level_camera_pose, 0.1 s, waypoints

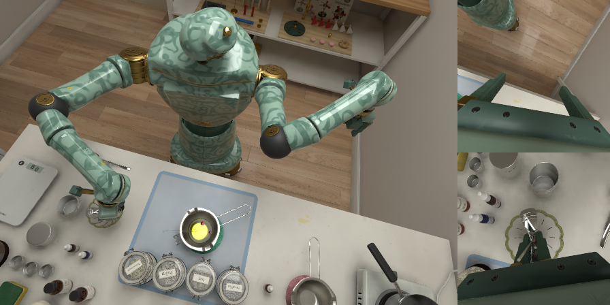R -336 833 185, -40 91 -8, -20 0 98, 13. L 427 673 430, 0 100 0, 100 0 -8, 110. Base. Camera 913, 8 89 44, 100 -9 0
R416708296460591492480500598013 L607668357500600500600500492110 B500500500

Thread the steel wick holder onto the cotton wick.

R416709296460591492480500598024 B500501500
